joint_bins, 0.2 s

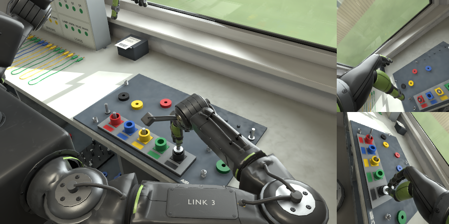R joints 95 61 -96 128 75 -53 27, 406 -145 104, -1 0 -100, 71 71 -1, 3, tips 16 36 124, 24 52 125, 6 54 125, -10 43 56, -22 41 51. L joints 111 20 -56 84 70 -115 55, 490 84 425, 0 0 -100, -100 0 0, 96, tips 15 12 123, 21 -106 124, 4 -106 125, -13 -107 122, -28 -104 102. Torso joints 398. Base. Camera -62 -485 709, 59 48 -65, 61 -79 -2

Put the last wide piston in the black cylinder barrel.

127 130 128 130 123 130 130 0 128 128 128 128 128 128 128 128 128 128 128 128 128 128 128 128 128 128 128 128 128 128 255 128 128 128 128 128 128 128 128 128 128 128 128 128 128 128 128 128 128 128
